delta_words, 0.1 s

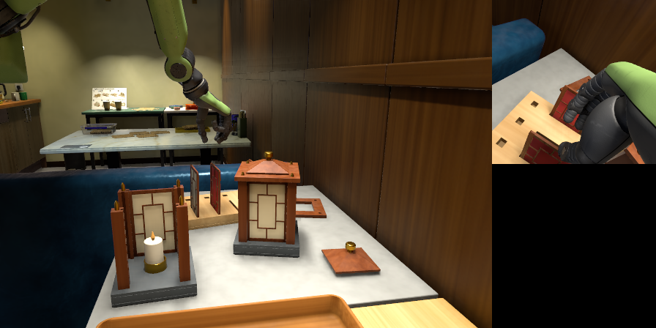R -95 164 943, -13 98 15, 88 4 47, 23, tips 15 28 124, 24 66 125, 6 66 125, -10 40 66. Base. Camera 402, 0 25 97, 100 0 0

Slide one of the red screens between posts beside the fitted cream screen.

R right 4 away 3 tipaway 2 cw 6 tipleft 1 close 1i500500500m500499500r500500500 B500500500
